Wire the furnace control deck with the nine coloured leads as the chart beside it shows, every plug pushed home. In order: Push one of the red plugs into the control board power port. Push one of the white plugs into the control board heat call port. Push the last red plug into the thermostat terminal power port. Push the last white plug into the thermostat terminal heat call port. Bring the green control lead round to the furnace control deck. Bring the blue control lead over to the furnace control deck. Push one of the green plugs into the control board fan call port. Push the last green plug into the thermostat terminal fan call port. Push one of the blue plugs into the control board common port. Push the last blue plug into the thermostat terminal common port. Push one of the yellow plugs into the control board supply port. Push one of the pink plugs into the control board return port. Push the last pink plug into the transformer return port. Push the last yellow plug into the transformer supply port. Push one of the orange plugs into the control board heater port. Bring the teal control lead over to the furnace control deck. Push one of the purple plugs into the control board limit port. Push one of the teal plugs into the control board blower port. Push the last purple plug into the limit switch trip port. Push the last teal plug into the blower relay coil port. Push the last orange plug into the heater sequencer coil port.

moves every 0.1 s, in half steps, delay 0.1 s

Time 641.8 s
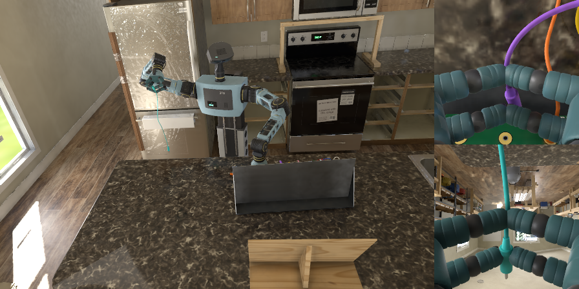C532 R399660655492558419600500490000t519495608i519506608m481509607r481490607e368674750 L534764578500600499600500501000t519504608i519494608m481495605r481505604e572692643

hold
hold
hold
hold
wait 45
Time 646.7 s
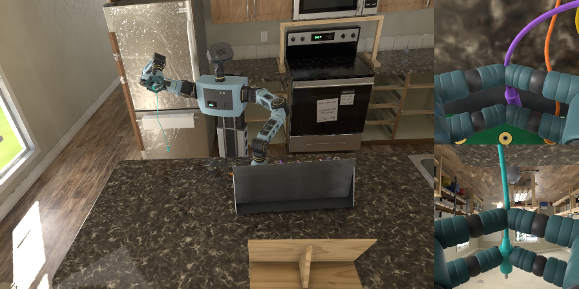C532 R399660655492558419600500490000t519496608i519506608m481509607r481490607e368674750 L534764578500600499600500501000t519504608i519494608m481495605r481505604e572692643

hold
hold
hold
hold
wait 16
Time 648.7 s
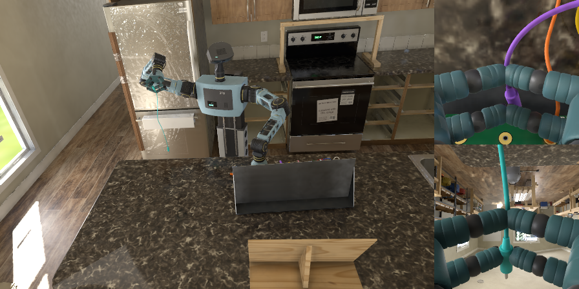C532 R399660655492558419600500490000t519496608i519506608m481509607r481490607e368674750 L534764578500600499600500501000t519504608i519494608m481495605r481505604e572692643

hold
hold
hold
hold
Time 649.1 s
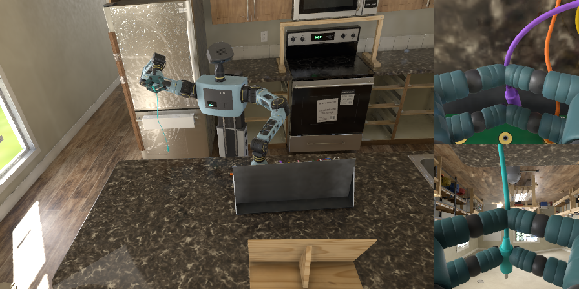C532 R399660655492558419600500490000t519496608i519506608m481509607r481490607e368674750 L534764578500600499600500501000t519504608i519494608m481495605r481505604e572692643

hold
hold
hold
hold
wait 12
